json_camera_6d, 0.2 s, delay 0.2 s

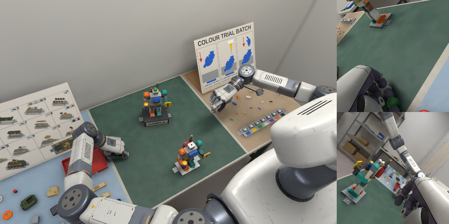R 214 2 1039, -43 77 47, -63 12 -77, 21, tips 17 22 106, 17 73 107, 6 44 74, -10 40 66, -21 39 59. L -231 211 1045, -5 62 79, -100 4 -9, 5, tips 18 -32 106, 18 -60 108, 6 -44 69, -10 -40 62, -21 -40 56. Base. Camera 960, 5 -61 -79
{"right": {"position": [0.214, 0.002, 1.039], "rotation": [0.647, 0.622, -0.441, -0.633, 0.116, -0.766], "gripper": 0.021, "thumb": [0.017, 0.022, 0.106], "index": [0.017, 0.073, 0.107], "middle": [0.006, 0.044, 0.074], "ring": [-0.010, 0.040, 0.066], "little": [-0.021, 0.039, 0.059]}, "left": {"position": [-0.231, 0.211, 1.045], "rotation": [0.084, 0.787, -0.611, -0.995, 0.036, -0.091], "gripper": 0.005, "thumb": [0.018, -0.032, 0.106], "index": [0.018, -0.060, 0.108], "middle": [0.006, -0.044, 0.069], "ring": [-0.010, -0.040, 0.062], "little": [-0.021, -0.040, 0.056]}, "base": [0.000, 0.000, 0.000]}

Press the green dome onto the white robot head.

{"right": {"position": [0.213, 0.002, 1.040], "rotation": [0.647, 0.622, -0.441, -0.633, 0.116, -0.766], "gripper": 0.022, "thumb": [0.017, 0.022, 0.106], "index": [0.017, 0.073, 0.107], "middle": [0.007, 0.043, 0.074], "ring": [-0.010, 0.040, 0.065], "little": [-0.021, 0.039, 0.059]}, "left": {"position": [-0.231, 0.207, 1.040], "rotation": [0.084, 0.787, -0.611, -0.995, 0.035, -0.091], "gripper": 0.000, "thumb": [0.019, -0.043, 0.101], "index": [0.020, -0.048, 0.102], "middle": [0.006, -0.044, 0.064], "ring": [-0.010, -0.041, 0.057], "little": [-0.021, -0.041, 0.052]}, "base": [0.000, 0.000, 0.000]}
